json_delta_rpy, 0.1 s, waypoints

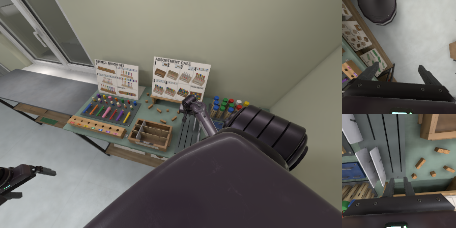R 408 -460 935, 17 -24 -96, 82 57 0, 24. L 510 343 1067, 0 0 -100, 0 100 0, 110. Base. Head -41 54. Camera 111 -47 1632, 44 -38 -81, -65 -76 0

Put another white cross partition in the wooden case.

{"right": {"position": {"x": -52.7, "y": -43.7, "z": -13.7}, "rotation": {"roll": -0.2, "pitch": 0.0, "yaw": -0.4}}, "left": {"position": {"x": 0.6, "y": 0.3, "z": -0.3}, "rotation": {"roll": 0.0, "pitch": -0.1, "yaw": 0.0}}, "base": {"forward": -0.1, "left": 0.0, "turn_left": 0.0}, "head": {"pan": 0.6, "tilt": 0.0}}
